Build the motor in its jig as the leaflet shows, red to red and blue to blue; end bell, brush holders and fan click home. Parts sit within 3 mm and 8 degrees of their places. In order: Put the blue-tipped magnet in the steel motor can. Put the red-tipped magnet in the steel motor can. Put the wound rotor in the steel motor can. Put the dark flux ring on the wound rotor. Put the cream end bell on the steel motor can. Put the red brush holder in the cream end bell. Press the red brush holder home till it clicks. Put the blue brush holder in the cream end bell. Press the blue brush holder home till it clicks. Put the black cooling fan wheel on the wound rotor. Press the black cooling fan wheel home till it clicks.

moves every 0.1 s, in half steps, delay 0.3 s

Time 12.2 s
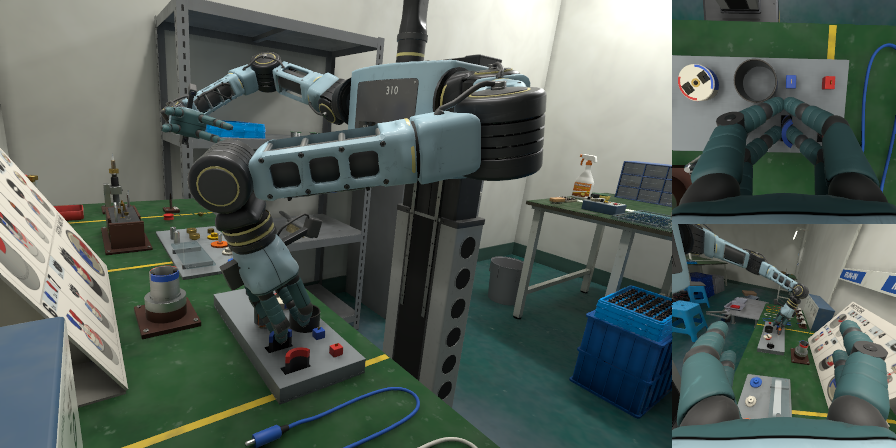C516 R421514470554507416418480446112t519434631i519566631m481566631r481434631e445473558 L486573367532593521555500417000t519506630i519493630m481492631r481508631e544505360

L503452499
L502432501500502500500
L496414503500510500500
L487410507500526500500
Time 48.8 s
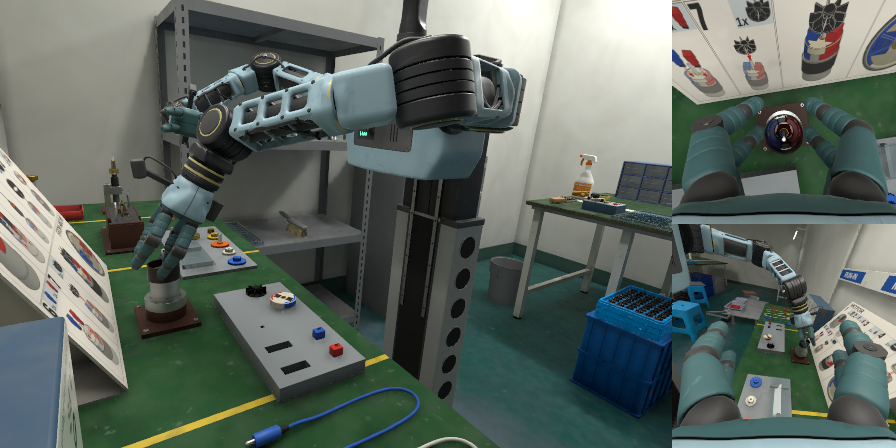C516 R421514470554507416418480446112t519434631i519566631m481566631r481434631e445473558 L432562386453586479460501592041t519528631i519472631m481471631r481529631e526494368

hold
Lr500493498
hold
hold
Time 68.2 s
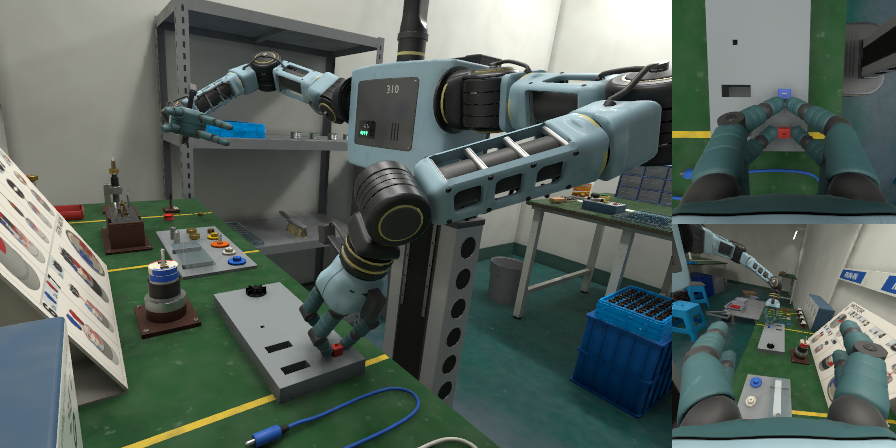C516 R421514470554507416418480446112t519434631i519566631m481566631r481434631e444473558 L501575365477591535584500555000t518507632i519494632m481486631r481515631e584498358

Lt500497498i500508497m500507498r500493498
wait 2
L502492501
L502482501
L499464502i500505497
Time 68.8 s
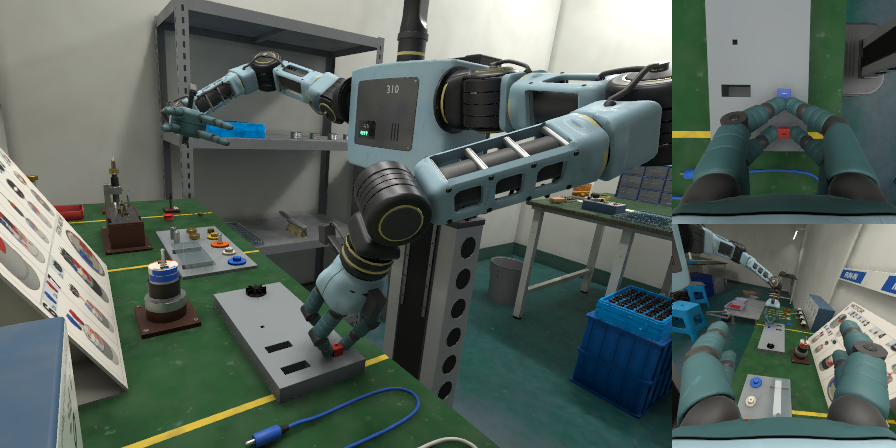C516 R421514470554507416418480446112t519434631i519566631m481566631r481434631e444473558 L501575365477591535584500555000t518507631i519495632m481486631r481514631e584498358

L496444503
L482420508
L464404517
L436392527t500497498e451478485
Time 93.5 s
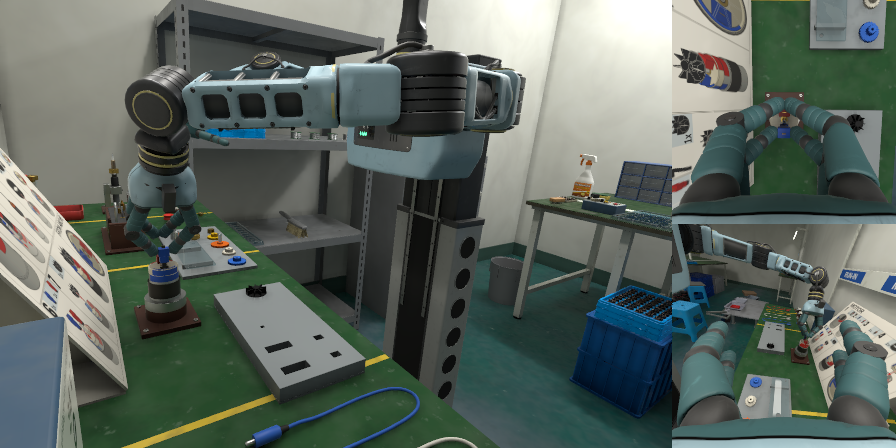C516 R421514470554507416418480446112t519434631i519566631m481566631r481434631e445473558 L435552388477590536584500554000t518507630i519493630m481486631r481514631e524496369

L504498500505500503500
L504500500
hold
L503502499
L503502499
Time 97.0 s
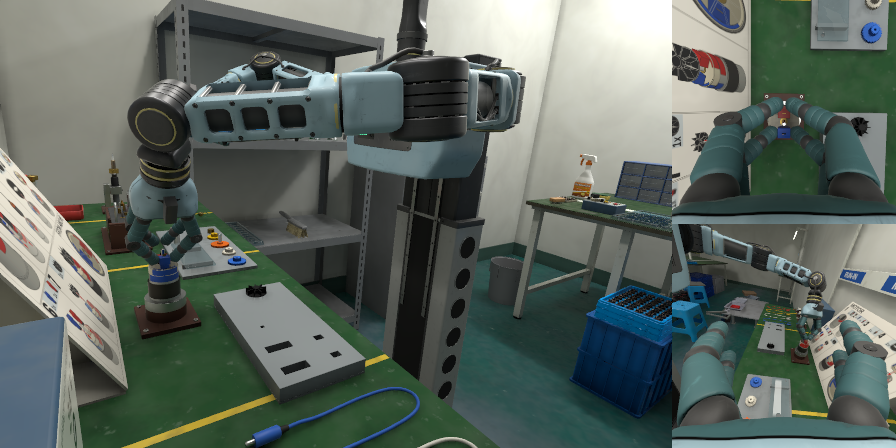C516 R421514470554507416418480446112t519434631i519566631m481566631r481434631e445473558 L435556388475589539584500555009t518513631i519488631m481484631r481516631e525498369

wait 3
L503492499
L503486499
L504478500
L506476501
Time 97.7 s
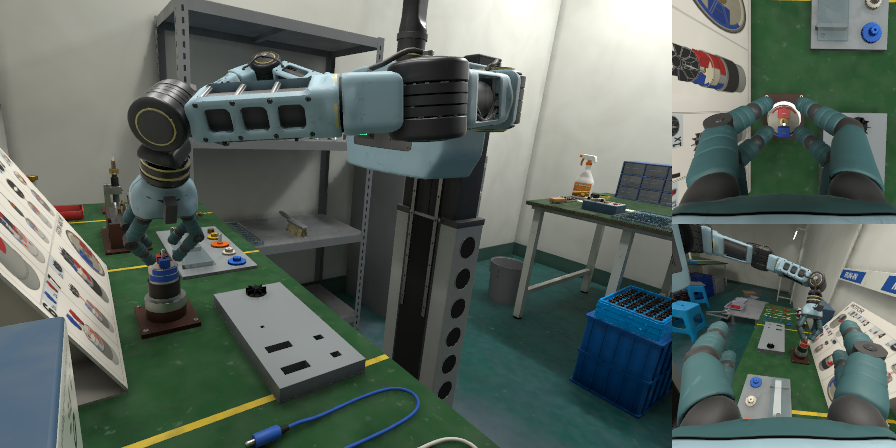C516 R421514470554507416418480446112t519434631i519566631m481566631r481434631e444473558 L435556388475589539584500555022t518519631i519481631m481481631r481519631e525498369

L513482505
L519490508
L521496511
L521498511
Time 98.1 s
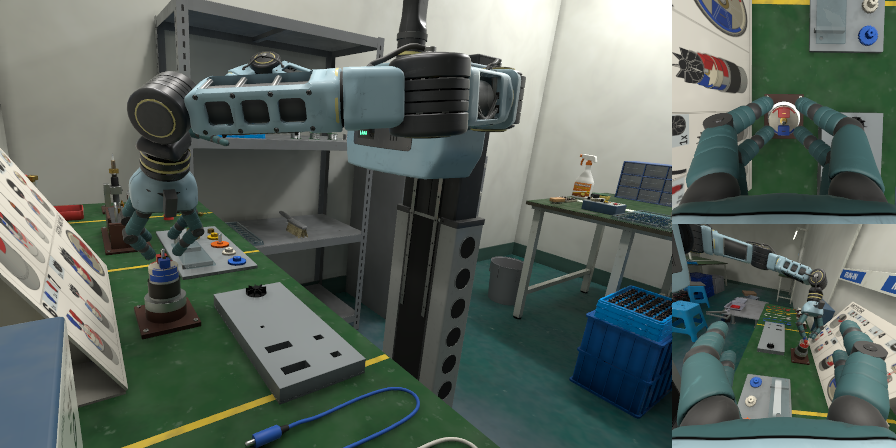C516 R421514470554507416418480446112t519434631i519566631m481566631r481434631e444473558 L435552388475589539584500555022t518519631i519481631m481481631r481519631e526496368

hold
L510500503
L504504500
L504508500
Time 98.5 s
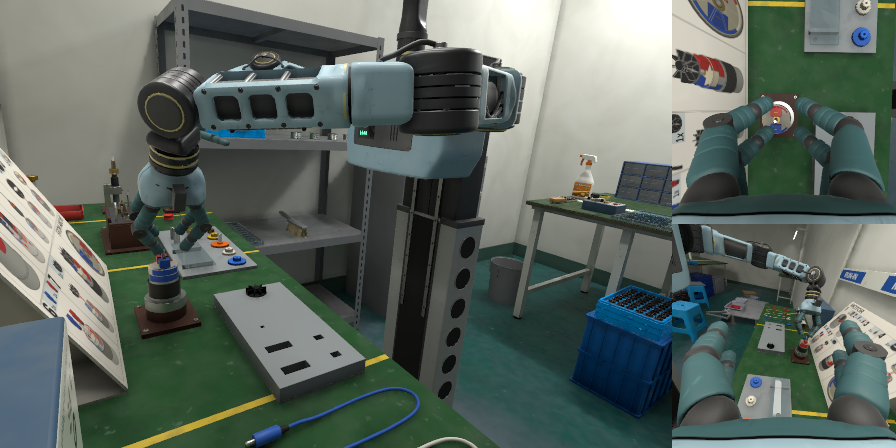C516 R421514470554507416418480446112t519434631i519566631m481566631r481434631e445473558 L438552390475589539584500555022t518519631i519481631m481481631r481519631e529496366

L503514499
L504518500
L503520499
L504522500
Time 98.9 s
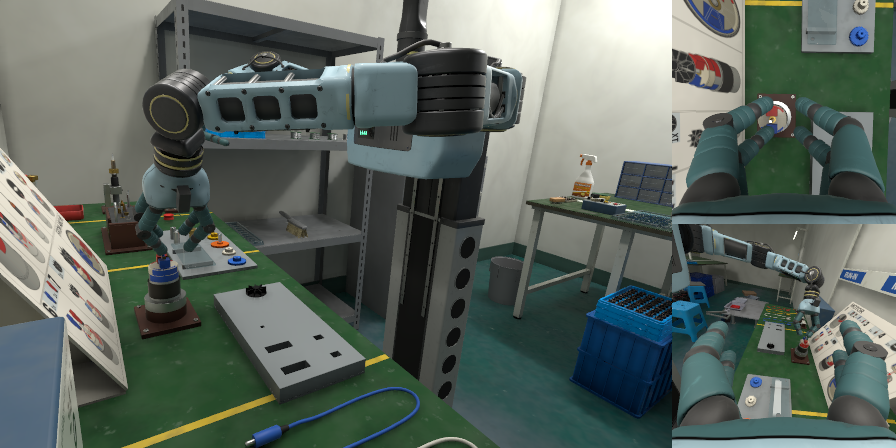C516 R421514470554507416418480446112t519434631i519566631m481566631r481434631e444473558 L438553390475589539584500555022t518519631i519481631m481481631r481519631e529496366

L504526500
L504526500
Lm500499502
L504524500
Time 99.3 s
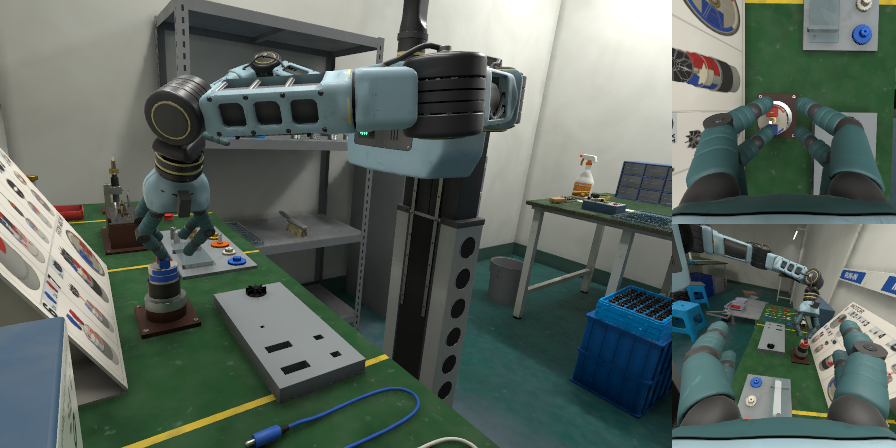C516 R421514471554507416418480446112t519434631i519566631m481566631r481434631e444473558 L438554390474589538584501555022t518519631i519481631m481481630r481519631e529497366

Lm500498503
Lm500498504
Lm500497504
hold
Lm500496504
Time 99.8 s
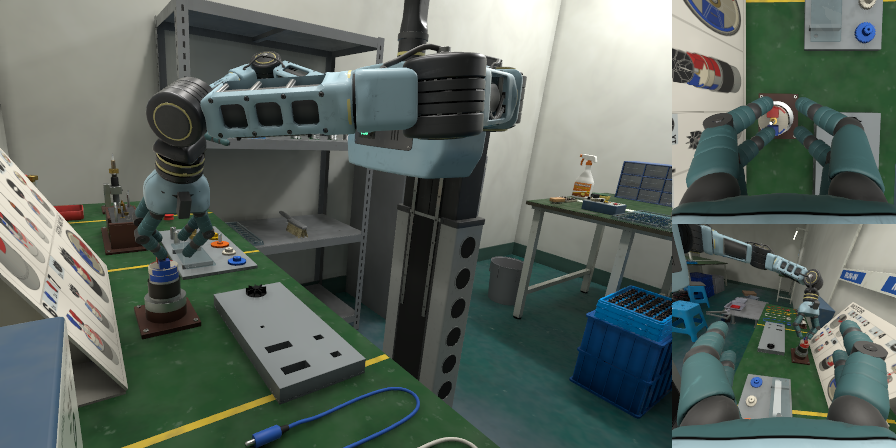C516 R421514471554507416418480446112t519434631i519566631m481566631r481434631e444473558 L438554390473589537584502555022t518519631i519481631m481483629r481519631e529497366

hold
L506520501t500505500i500495500m500489505r500505500
L506514501m500488504
L506502501m500487504
L506484501m500486504
L516472504498500495500m500486504
L530470512491498491500m500488502
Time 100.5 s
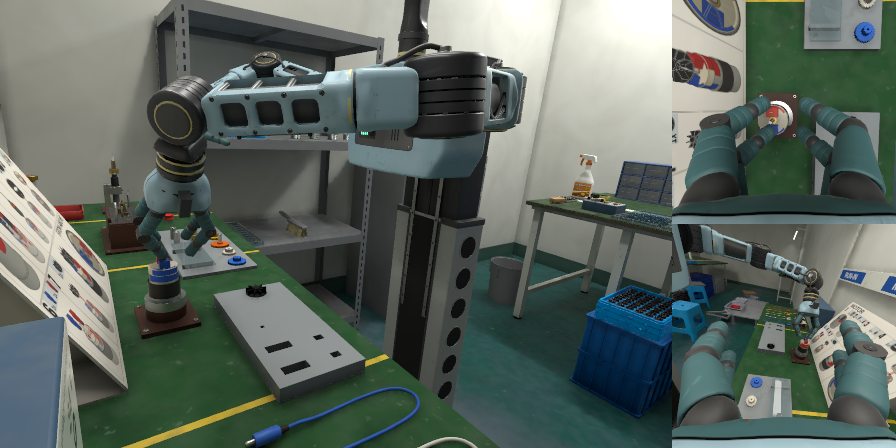C516 R421514470554507416418480446112t519434631i519566631m481566631r481434631e444473558 L438554390474589537584502555031t518524631i519477631m481481631r481523631e529497366

L556486528481494485500m500502498
L584514543470492479500m500506497e523464487
L602544550464488474500m500507497e513464493
L612570553460488469500e499474502
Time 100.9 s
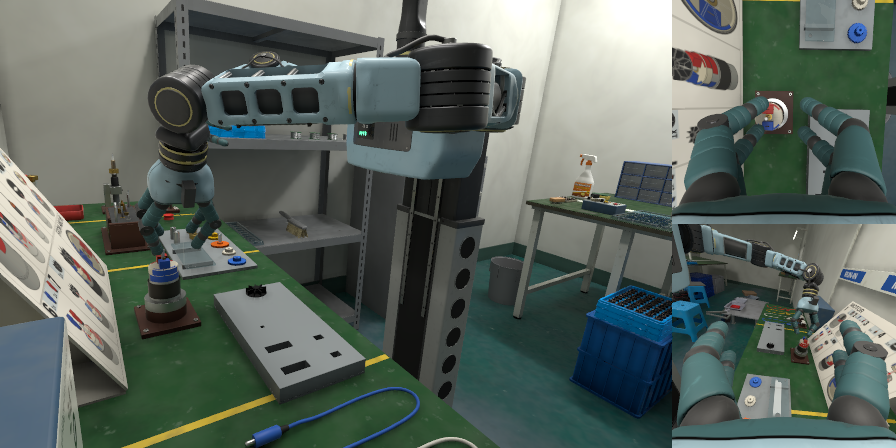C516 R421514470554507416418480446112t519434631i519566631m481566631r481434631e445473558 L442551392478592533583500556032t518524631i519476631m481468634r481524631e531493365

L605580550461488470500m500502499
L591578542466490475500
L565564531476494481500m500501500
L541546517486496488500
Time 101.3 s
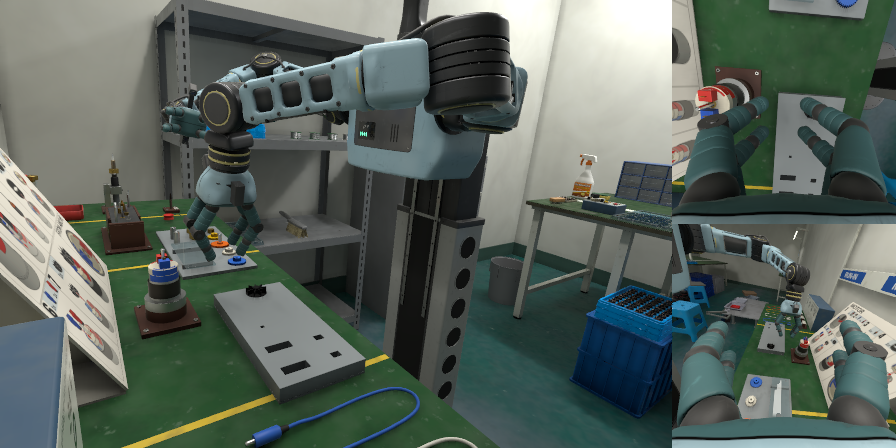C516 R421514470554507416418480446112t519434631i519566631m481566631r481434631e445473558 L459560400491599511579500561032t518524631i519476631m481475631r481524631e533488364

L521528507
L510514503
hold
hold
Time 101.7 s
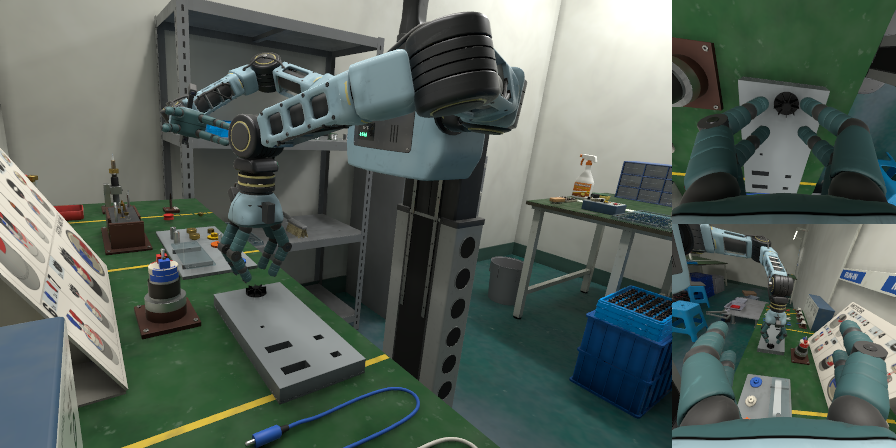C516 R421514470554507416418480446112t519434631i519566631m481566631r481434631e445473558 L468569404500600500577500564032t518524631i519476631m481476631r481524631e530489365

hold
L502510501
L502520501
L503526499
L503526499
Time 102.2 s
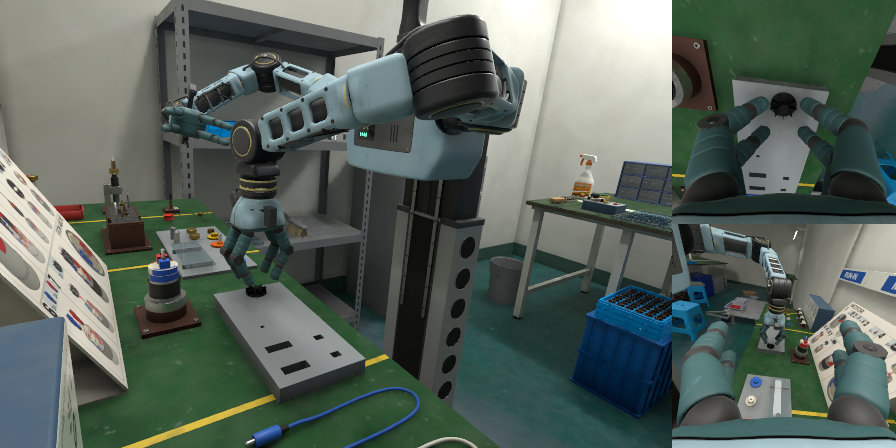C516 R421514470554507416418480446112t519434631i519566631m481566631r481434631e445473558 L468570404500600500577500564032t518524631i519476631m481476631r481524631e529490366

L503524499
L503520499
hold
hold
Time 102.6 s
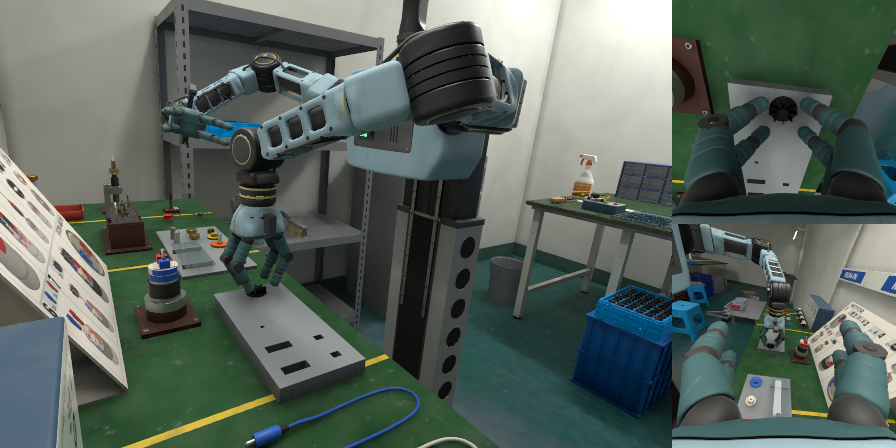C516 R421514470554507416418480446112t519434631i519566631m481566631r481434631e445473558 L468574404500600500577500564032t518524631i519476631m481476631r481524631e529492366

hold
L502500501
hold
hold
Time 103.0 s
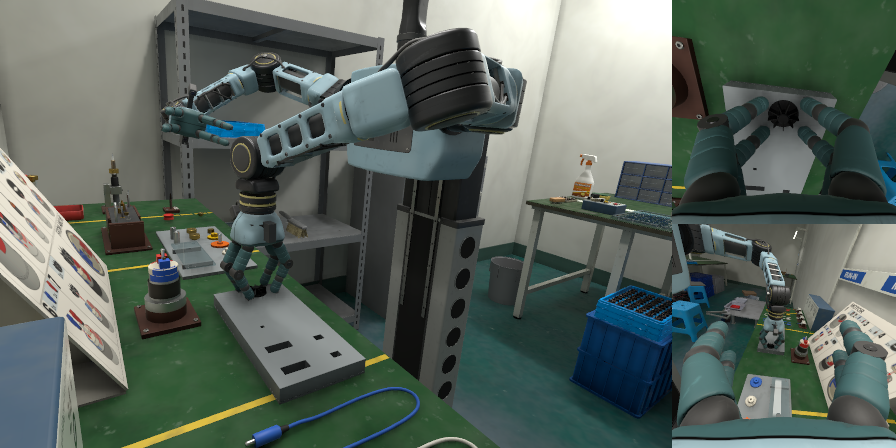C516 R421514470554507416418480446112t519434631i519566631m481566631r481434631e445473558 L468577404500600500577500564032t518524631i519476631m481476631r481524631e529493366

hold
Lt500494500i500507500m500506500r500494500
Li500504499m500505500r500495500
Lt500496499i500507498m500506499r500494499
Lt500496500i500505500m500504500r500496500
Lt500495500m500505500r500495500
Li500503501
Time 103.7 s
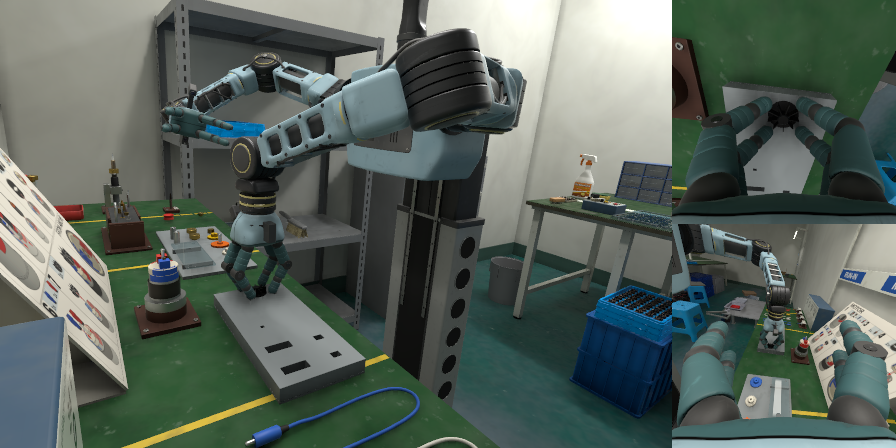C516 R421514470554507416418480446112t519434631i519566631m481566631r481434631e445473558 L468577404500600500577500564021t518519631i519482630m481481631r481519631e528493366

Lt500498500i500499500m500504500r500501500
Lt500498499i500504498m500503499r500497499
Lt500497499i500507498m500506498r500494498
Li500507498m500505498
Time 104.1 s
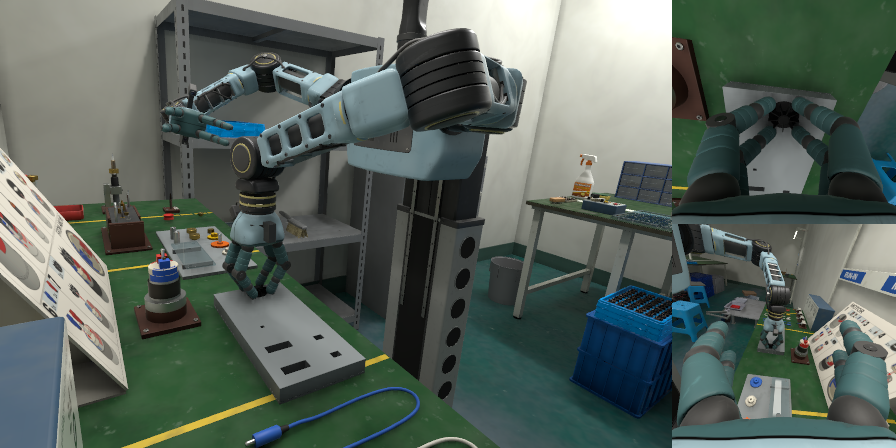C516 R421514470554507416418480446112t519434631i519566631m481566631r481434631e445473558 L468576404500600500577500564016t518516631i519483631m481484631r481517631e528493366

Lt500497499
Li500504499
hold
hold
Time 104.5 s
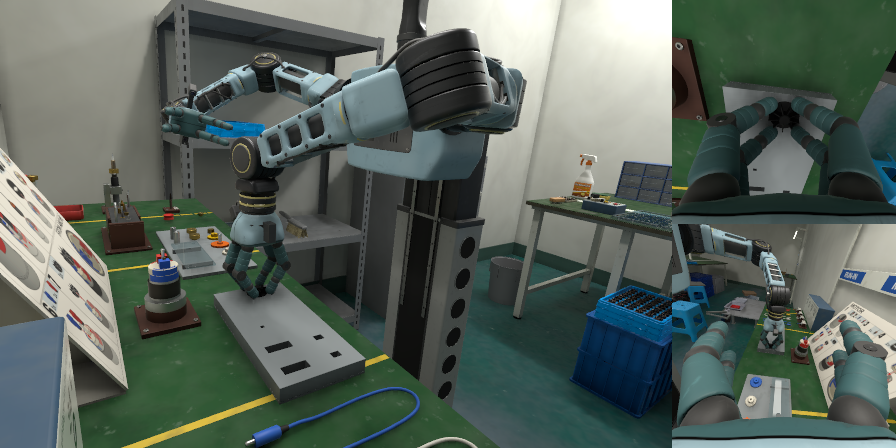C516 R421514470554507416418480446112t519434631i519566631m481566631r481434631e445473558 L468577404500600500577500564013t518515631i519486631m481485631r481516631e528493366

L503492499
L503482499
L501462498
L497444496
L482422491500494500500
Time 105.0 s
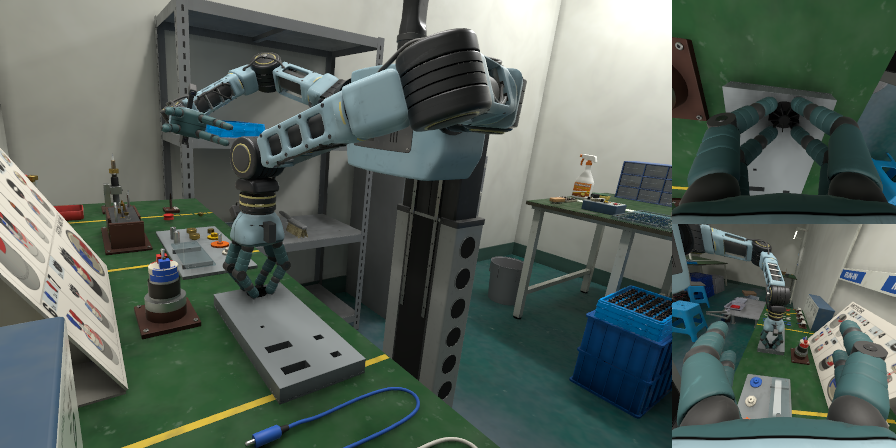C516 R421514470554507416418480446112t519434631i519566631m481566631r481434631e445473558 L468576404500600500577500564014t519515631i519485631m481485631r481516631e529492366

L467408482500488500500
L439404470500480500500
L418412458500474500500
L400430449500470500500
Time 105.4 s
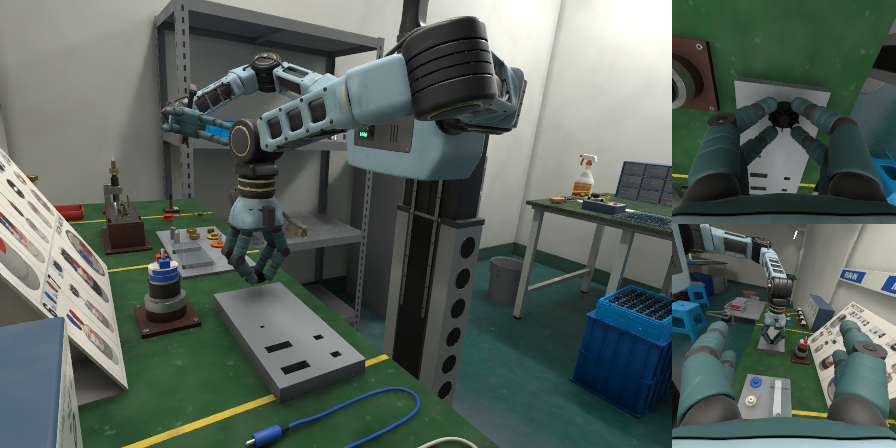C516 R421514470554507416418480446112t519434631i519566631m481566631r481434631e445473558 L466566403500600500576500565013t519515631i519485631m481485631r481515631e529488366

L393448445500466500500e438490553
L398468450499468502500
L409482454499472502500
L432494466498478504500
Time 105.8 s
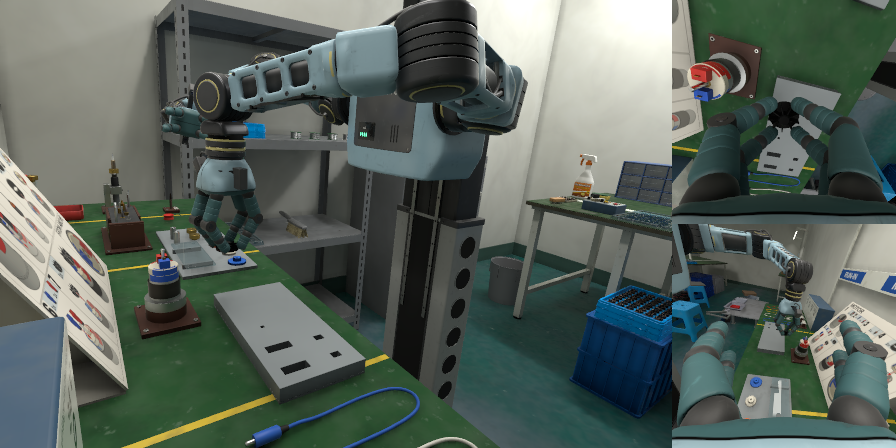C516 R421514470554507416418480446112t519434631i519566631m481566631r481434631e445473558 L452552396500600501565499576013t519515631i519485631m481485631r481515631e522485372

L454498475498484504500
L478500486
hold
L499500497
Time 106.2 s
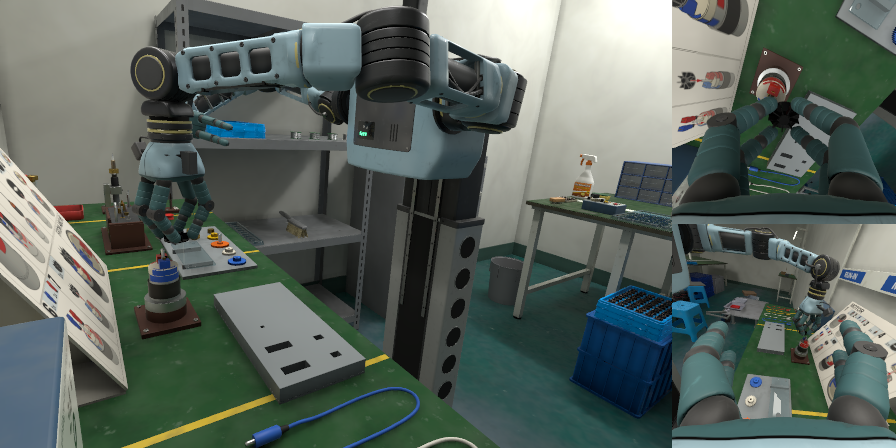C516 R421514470554507416418480446112t519434631i519566631m481566631r481434631e445473558 L436549389500600501552499585013t519515631i519485631m481485631r481515631e513486381

hold
hold
hold
L504502500502500501500
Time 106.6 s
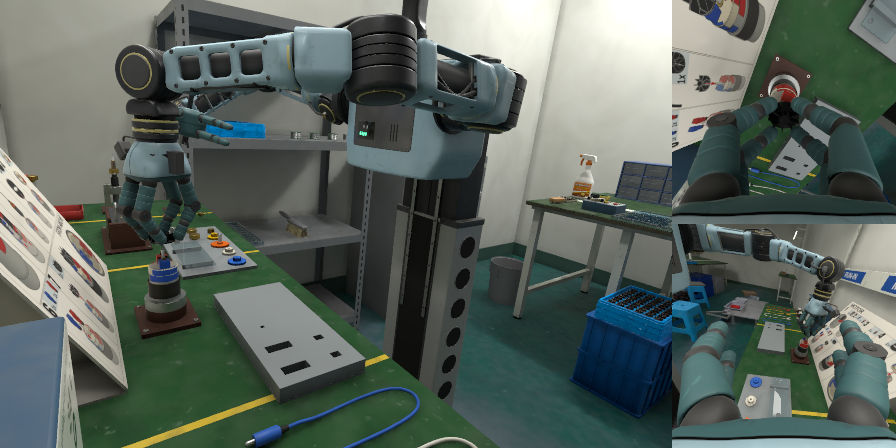C516 R421514470554507416418480446112t519434631i519566631m481566631r481434631e445473558 L435550388500600500551500586013t519515631i519485631m481485631r481515631e512487382

L505504498504500502500
L505506498
L504510497
L503512499
L502514501
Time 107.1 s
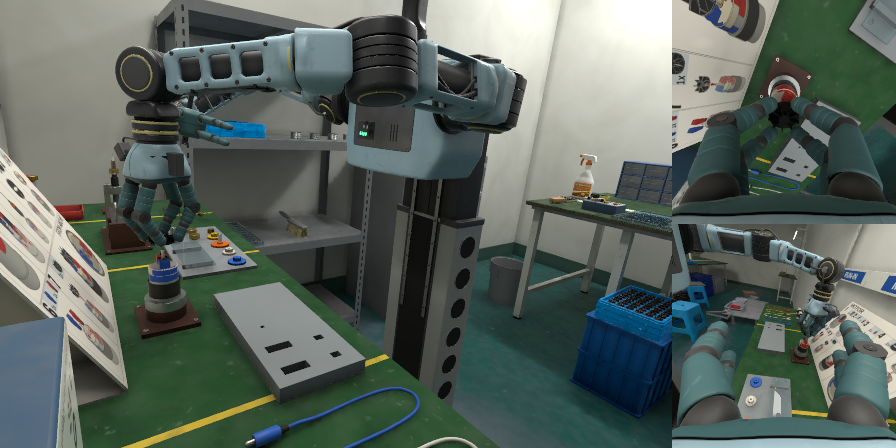C516 R421514470554507416418480446112t519434631i519566631m481566631r481434631e445473558 L435550388499600501551499586013t519515631i519485631m481485631r481515631e512487381

L504512502
L504512500
L504510500
L504508500
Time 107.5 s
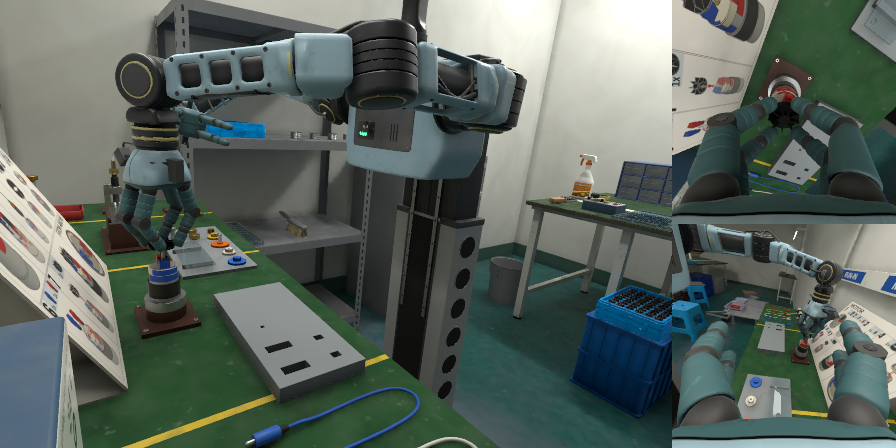C516 R421514470554507416418480446112t519434631i519566631m481566631r481434631e445473558 L435553388499600502551499586013t519515631i519485631m481485631r481515631e512488381

hold
L503502499
hold
hold
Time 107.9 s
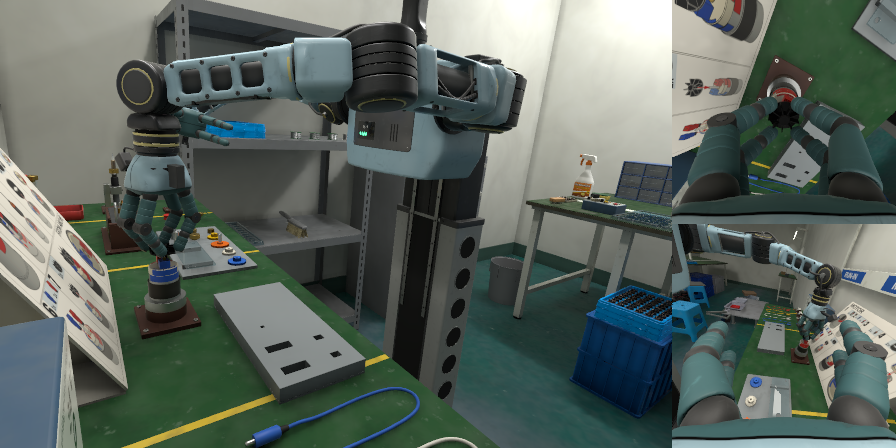C516 R421514470554507416418480446112t519434631i519566631m481566631r481434631e445473558 L435554388499600502551499586013t519515631i519485631m481485631r481515631e512489381

hold
Lt500499499i500502499m500502499r500498499
Lt500501500i500501500m500499500r500501500
Lt500502500i500498500m500498500r500502500
Lt500504500i500496500m500496500r500504500
Lt500506500i500493500m500494500r500506500
Lt500506500i500493500m500494500r500506500
Lt500503500i500496500m500496500r500503500
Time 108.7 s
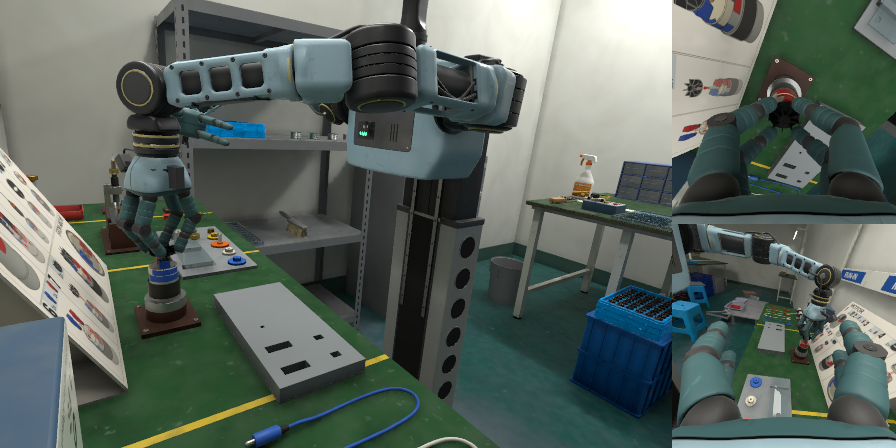C516 R421514470554507416418480446112t519434631i519566631m481566631r481434631e445473558 L435554388499600502551499586016t519516631i519484631m481484631r481517631e512489381

L504498500
hold
hold
L503492499
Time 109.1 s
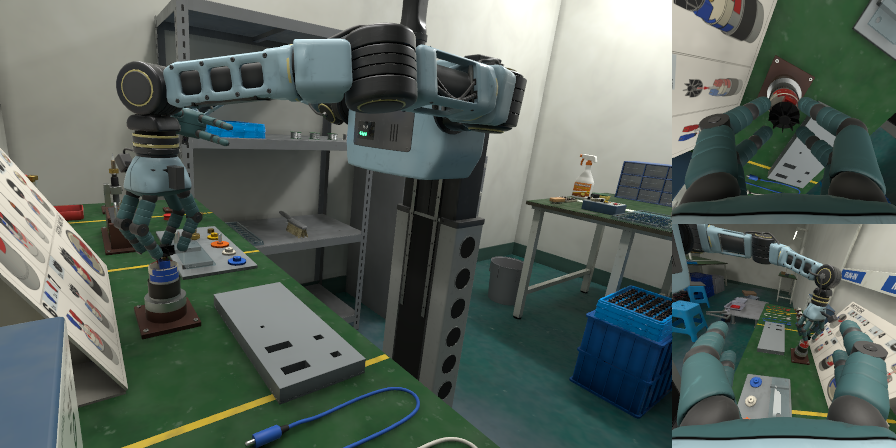C516 R421514470554507416418480446112t519434631i519566631m481566631r481434631e445473558 L435554388499600502551499586028t519522631i519478631m481478631r481522631e512489381

L503484499
L503476504
L502472508
L500478521
L498488533
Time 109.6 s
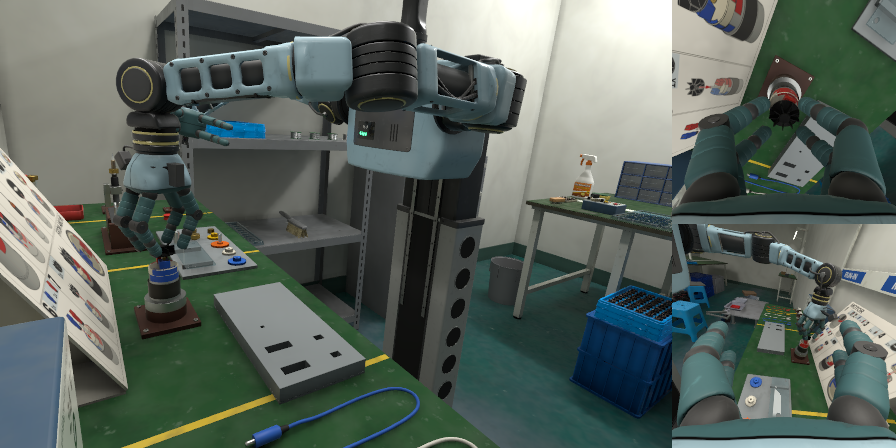C516 R421514470554507416418480446112t519434631i519566631m481566631r481434631e445473558 L435552388499600502551499586028t519522631i519478631m481478631r481522631e512488381

L499494536
L499498531
L500500521
hold
